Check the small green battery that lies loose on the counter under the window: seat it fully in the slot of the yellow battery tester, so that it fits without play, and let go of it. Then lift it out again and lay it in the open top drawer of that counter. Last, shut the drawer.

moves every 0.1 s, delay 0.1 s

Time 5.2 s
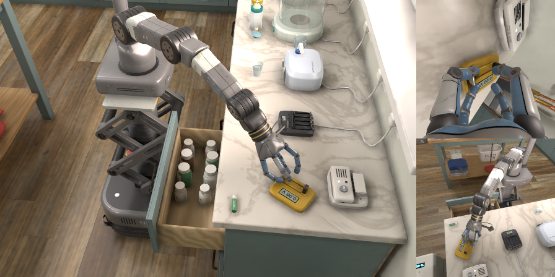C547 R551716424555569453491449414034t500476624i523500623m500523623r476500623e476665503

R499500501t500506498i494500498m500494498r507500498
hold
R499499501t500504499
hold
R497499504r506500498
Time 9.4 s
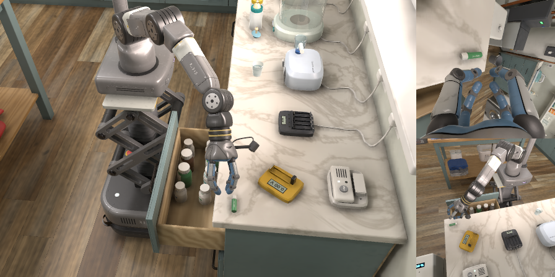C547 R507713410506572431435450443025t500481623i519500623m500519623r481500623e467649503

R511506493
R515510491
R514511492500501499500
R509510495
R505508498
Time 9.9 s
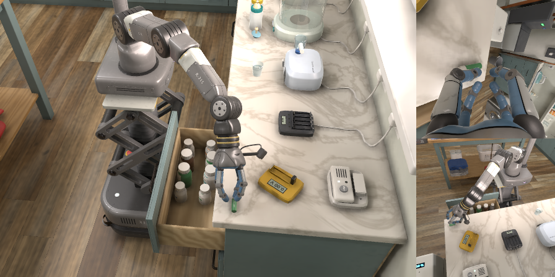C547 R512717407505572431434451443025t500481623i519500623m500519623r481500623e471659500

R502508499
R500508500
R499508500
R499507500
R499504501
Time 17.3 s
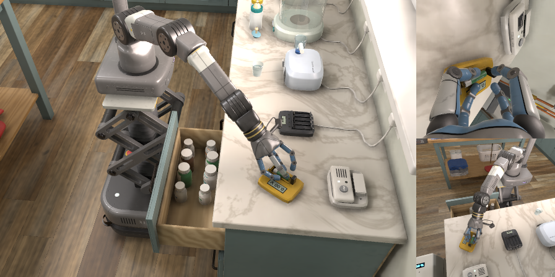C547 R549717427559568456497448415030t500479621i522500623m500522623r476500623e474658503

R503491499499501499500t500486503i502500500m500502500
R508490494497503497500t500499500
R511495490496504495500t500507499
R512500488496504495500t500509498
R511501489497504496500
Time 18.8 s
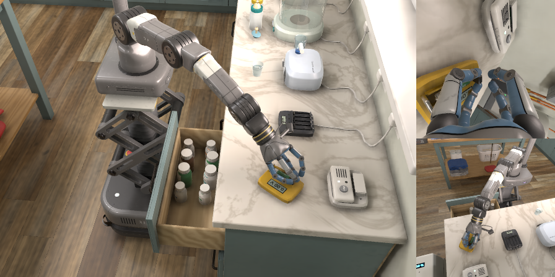C547 R556715422561560448487443419021t500481622i514500621m500515621r482500622e477668502

Ri495500499m500495499
hold
Rr510500496
Rr511500496
R499498501t500507497i498500499m500498499
R499501501
R498503502
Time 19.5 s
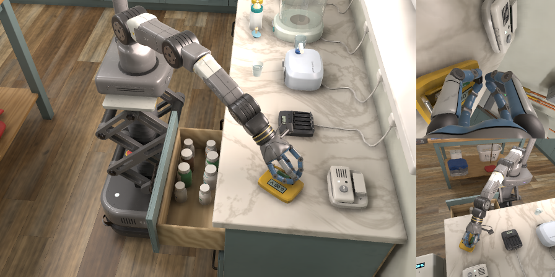C547 R556715422561560448487443419013t500482622i508500619m500509619r483500623e477668502

R496503503
R495502505
R494502506
R494502506
R494502506
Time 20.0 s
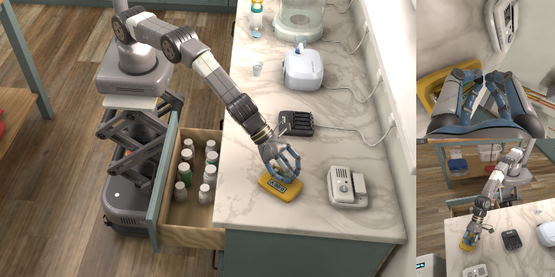C547 R554716423561560448486443419013t500483622i507500619m500509619r483500623e476664503

R494502505t500505498m500499500r508500497
Rt500502499i499500500r503500499
R497502502t500499500i501500500m500501500r499500500
Rt500497500i503500500m500503500r497500500
Rt500495500i505500500m500505500r495500500
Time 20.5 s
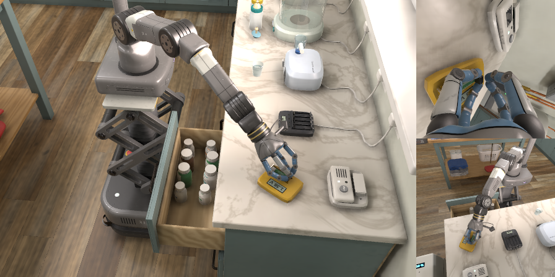C547 R552716425561560448486443419014t500482623i508500619m500509619r483500623e476659504

hold
hold
Rt500500501i507500502m500505502r498500500
Ri509500503m500507503
R501496499t500500501i509500503m500508503
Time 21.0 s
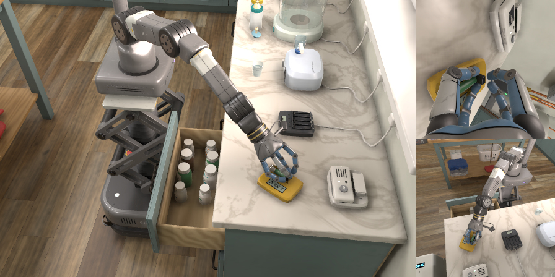C547 R552717425560560448487443419024t500477623i513500619m500514619r478500623e476659504

R502493498t500499500m500506502
Ri504500501
Ri502500501m500502501
hold
Rm500501501
Rt500506500i495500500m500495500r506500500
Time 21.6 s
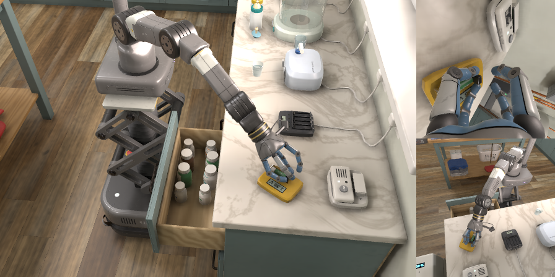C547 R553715424560560448487443419033t500476623i523500623m500523623r477500623e476660504

Rt500505500i497500500m500497500r503500500
Rt500506498i493500498m500493498r507500498
Rt500501500i495500500m500495500r505500500
Rr500500501
Ri497500501m500497501r499500500
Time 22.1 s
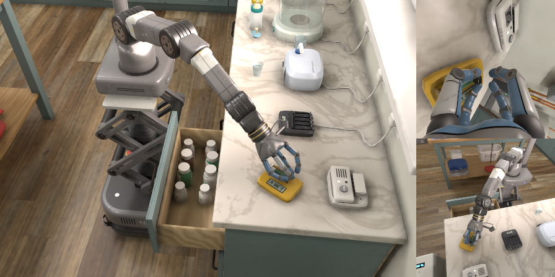C547 R553715424560560448487443419023t500480623i517500622m500517623r481500623e476660504

Rt500502499i499500500m500499500r503500499
Rt500506497i495500497m500495497r509500496
hold
R499501500t500504499i498500499m500497499r506500498
R500503499t500504499m500499500r506500498
R503503497
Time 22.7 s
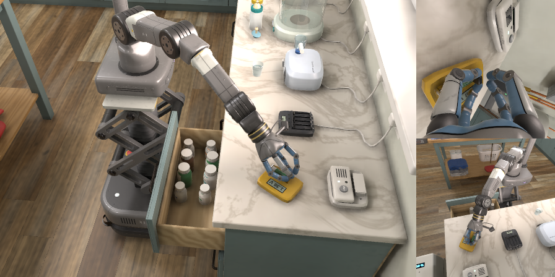C547 R553716424561560448486443419016t500482623i512500621m500511621r483500623e476661504

R505502495t500505498i498500499m500499499r507500497
R506502495i497500499m500498499r508500497
R505502495m500498499r506500498
R503502497t500501499i501500500m500500501r502500499
Rt500499500i503500501m500502501r499500500
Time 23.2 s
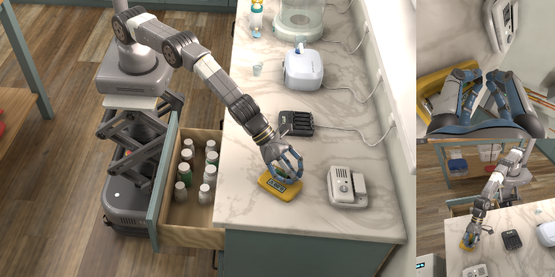C547 R556716422561560448486443419014t500482623i510500620m500510620r483500623e477668502

Rt500496500i506500501m500505501r497500500
Rt500495500i507500501m500507500r495500500
Rt500495500i509500501m500509501r494500500
Rt500498500i507500501m500508501
Ri506500501m500506501r498500500
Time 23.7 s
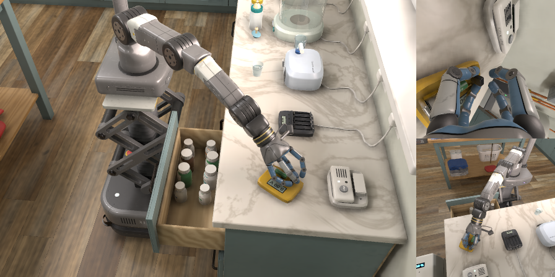C547 R556717421561560448487443419028t500476623i519500622m500518622r478500623e477670502

Ri503500501m500504501
R498496501i502500501
R497493502
hold
hold
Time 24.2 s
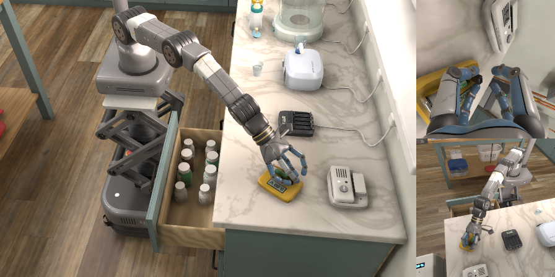C547 R555715422561560448487443419033t500476623i523500623m500523623r476500623e477668502

hold
R496496503501500502500
R492493507503500504500t500505500i495500500m500496500r504500500
R490493509503500504500
R490496509503501504500t500505500i495500500m500496500r504500500
R490497508504501504500t500503500m500497500r504500500
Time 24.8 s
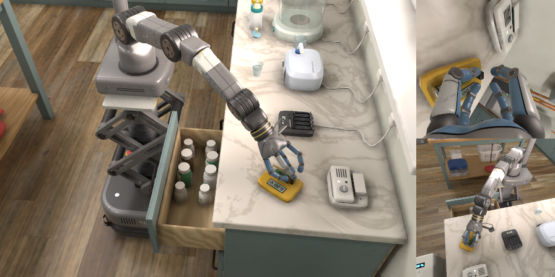C547 R553714424558564450489445417027t500480623i520500623m500520623r479500623e476662503

R490498508504500503500t500503499i495500498m500496499r505500499
R490499508503500503500t500501500i499500500m500498500r502500500
R491500508503500504500t500503499i495500498m500496498r504500498
R494503506t500499501i501500501m500501501r499500501
R496507502501500501500t500499501m500501501r500500501
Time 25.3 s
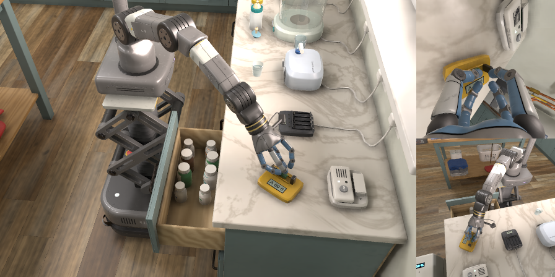C547 R548714428553571454492450414019t500484623i516500622m500516622r483500622e475655505

R498508501r499500501
R499507500
R499505500
R499503500
R499502501
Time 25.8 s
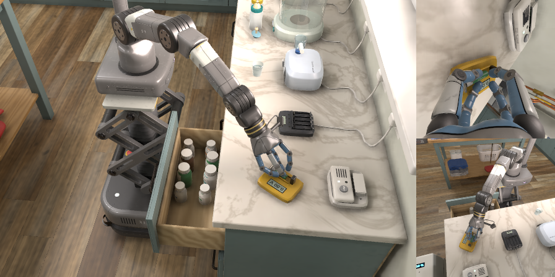C547 R547718429552572454492450413020t500484623i517500623m500517623r483500623e475656505

hold
Rr499500501
Rt500503501i496500500m500495500r503500501
Rr504500501
Rt500502499i496500498m500496498r503500499
Rt500505497i492500496m500493496r508500496
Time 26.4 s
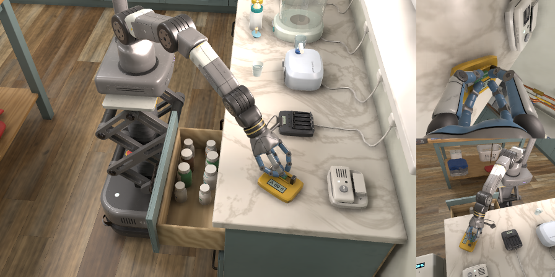C547 R547718429552572454492450414015t500486624i514500623m500514623r485500624e475656505

Rt500507496i490500495m500491495r511500494
Rt500507496
hold
Ri497500498m500497498
hold
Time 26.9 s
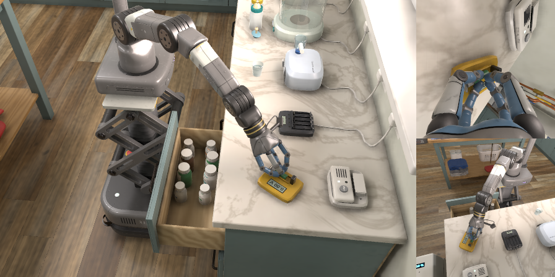C547 R547718429552572454492450414008t500486623i507500620m500507620r486500623e475656505

Rt500510495i493500496m500493496r515500492
R500497500t500520487i480500485m500480485r528500480
R500493500t500529477i470500470m500470470r539500463
R500488500t500528478i472500473m500471473r538500465
R499485501t500523484i480500483m500478482r532500474
R498481501t500517490i487500491m500485490r525500483
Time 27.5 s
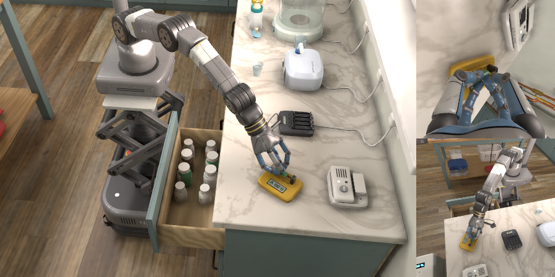C547 R547715429552572454492451413006t500487622i503500617m500506618r486500623e475656505

R499478501t500515492i491500494m500488493r522500486
R499484500i490500493
hold
hold
hold
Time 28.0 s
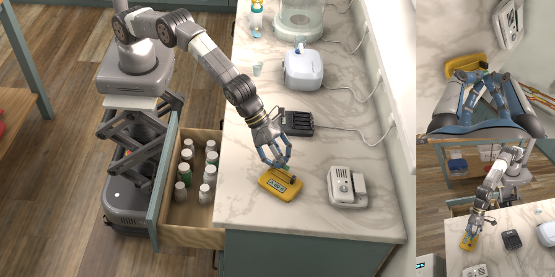C547 R547708429552572454492451413007t500487623i504500618m500507619r486500623e474653506

R491499498
R482500494
R473500490
R466501488
R462502486
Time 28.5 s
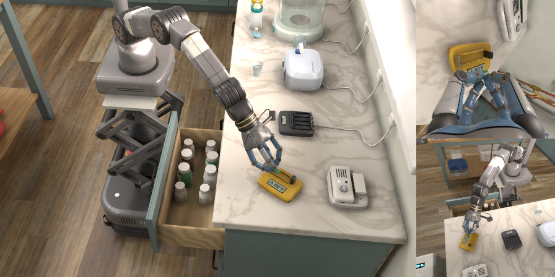C547 R539709426552572454492451413007t500487623i504500618m500507619r486500623e471650505

R462504486
R468511489
R477517492
R488521496
R496521500
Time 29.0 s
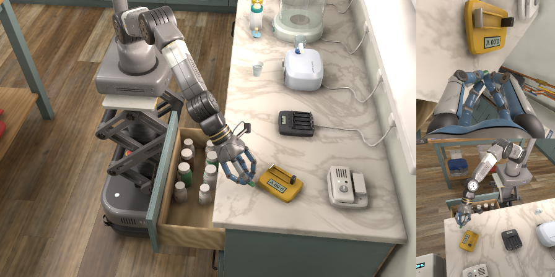C547 R523715419552572454492451413007t500487623i504500618m500507619r486500623e463647501

R499517501
R500511501
R500506500501499501500t500510494i495500496m500493495r516500490
R500502500503500503500t500502498i505500502m500503501r505500497
R500501500504500505500t500496501i513500505m500511504r497500500
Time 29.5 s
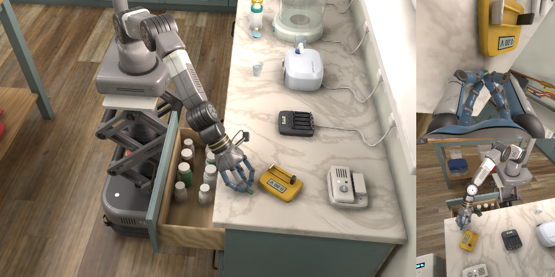C547 R523722419552573456493452413007t500486622i505500618m500507619r486500623e463652499

R501502499505500505500t500495501r496500501
R501503499505500505500t500495501i509500503m500508503r496500501
R500503499504500505500t500496501r496500501
Rr497500500
R499501500501500501500
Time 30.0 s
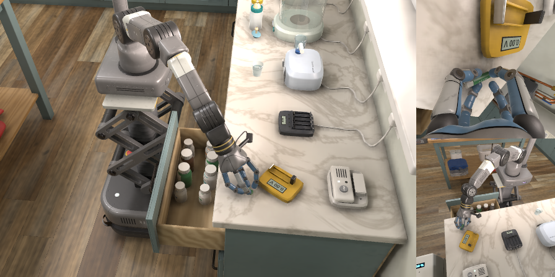C547 R523723419545581461497458409022t500482623i518500623m500518623r481500623e465657498

Rt500498501
Ri496500500m500496500r504500500
Rt500499500
Ri498500500m500498500r501500500
Rt500512494i483500490m500483490r517500490
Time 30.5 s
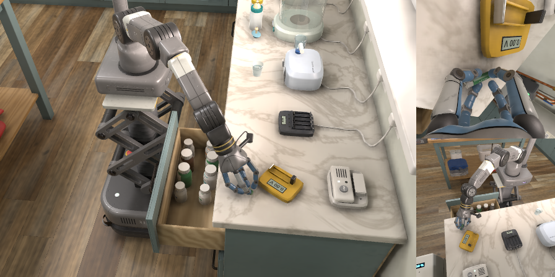C547 R523723419545581462497458409020t500482623i515500623m500515623r482500624e465658497

Rt500523486i470500476m500469476r531500477
Rt500525484i470500474m500470474r533500474
Rt500520488i480500485m500481485r528500481
Rt500522486i479500484m500479484r530500478
Rt500524483i476500480m500477481r533500474
Rt500525482i475500478m500475479r534500471
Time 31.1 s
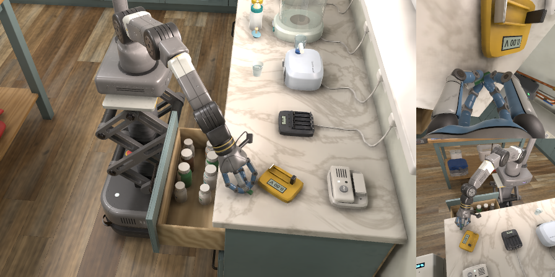C547 R523724419545581462497458409006t500485622i506500617m500505617r485500622e465658497

Rm500476479r534500472
R499499501t500523485i477500482m500478483r531500476
R498495501t500519488i481500486m500482487r527500481
R496488501501501500500t500517490i484500489m500485490r524499484
R490480500501502500500t500511494i491500495m500492496r517499491
